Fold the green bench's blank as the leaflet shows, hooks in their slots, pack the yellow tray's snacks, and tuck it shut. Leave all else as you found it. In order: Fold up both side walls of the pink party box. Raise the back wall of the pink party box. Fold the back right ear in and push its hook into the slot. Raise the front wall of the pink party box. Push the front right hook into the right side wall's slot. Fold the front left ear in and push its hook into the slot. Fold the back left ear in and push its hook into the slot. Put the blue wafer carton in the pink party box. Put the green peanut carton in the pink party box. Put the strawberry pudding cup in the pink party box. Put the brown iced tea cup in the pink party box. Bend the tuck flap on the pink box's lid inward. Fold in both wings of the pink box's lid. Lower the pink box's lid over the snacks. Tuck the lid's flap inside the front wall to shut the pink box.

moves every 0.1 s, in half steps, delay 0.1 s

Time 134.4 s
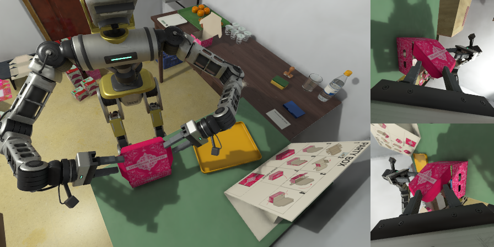C556 R459650306579550535456586475054e365646331 L498649322419550470451414488054e563636406

R504508515496514498500 L488508508495486498500
R504508515495518496500 L486508507494482499500
R505508513492518494500 L486508507492482499500
R505508513492516494500 L487510505490484498500
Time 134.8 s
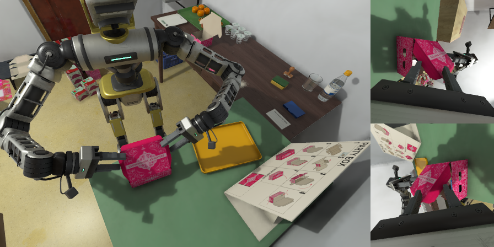C556 R460652309583549524456586477054e359648334 L495651324423550459452414486054e565636411

R507508514492514494500 L487508505490486498500
R509508515491512496500 L485508504490488498500
R509506515489510495500 L482506505490490498500
R511504514490506493500 L483504503488494497500
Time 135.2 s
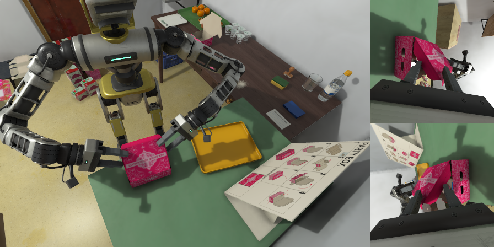C556 R461653312587548513456586475054e354650339 L492653325428548449451414488054e566636415

R512502512491502496500 L482502501488498497500
R507502508495500498500
L496500500498500499500
hold
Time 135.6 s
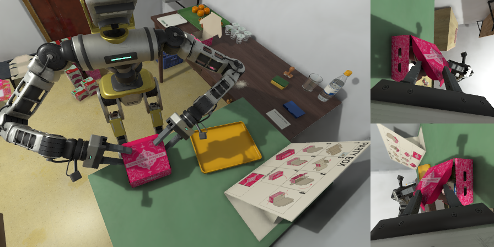C556 R464654315589545508458586471054e353651340 L489654325431545444450414492054e566636416

hold
R498504504493500497500 L498506504493500497500
R497510507484500493500 L497512507485500495500
R496514509479500493500 L495514511479500493500
